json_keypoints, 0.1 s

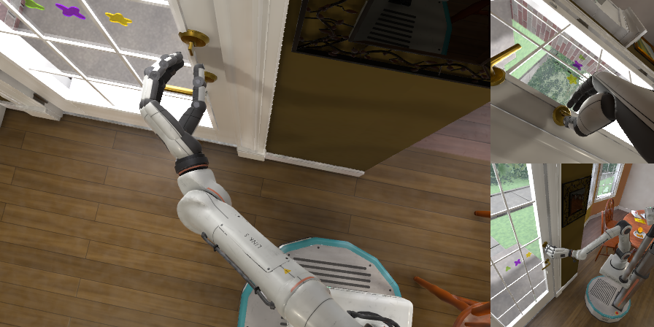R 606 483 1153, 98 -20 -5, 20 98 2, 23, tips 20 45 176, 29 89 178, 6 90 178, -17 84 172, -39 87 155. Camera 291 308 2076, 15 3 -99, 14 -99 -1
{"arm": {"points": [488.5, 506.5, 1159.2, 601.6, 461.3, 1152.8, 610.3, 503.8, 1153.5], "thumb": [20.4, 44.9, 176.4], "index": [28.6, 89.0, 178.0], "middle": [5.7, 90.2, 178.0], "ring": [-17.0, 83.7, 172.1], "little": [-39.1, 86.7, 154.9]}}

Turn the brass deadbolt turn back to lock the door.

{"arm": {"points": [452.0, 511.0, 1159.1, 562.8, 455.1, 1153.1, 575.9, 518.4, 1153.9], "thumb": [21.1, 33.3, 176.3], "index": [29.3, 99.7, 177.8], "middle": [5.7, 99.1, 178.1], "ring": [-17.7, 96.6, 172.3], "little": [-38.6, 100.7, 154.9]}}
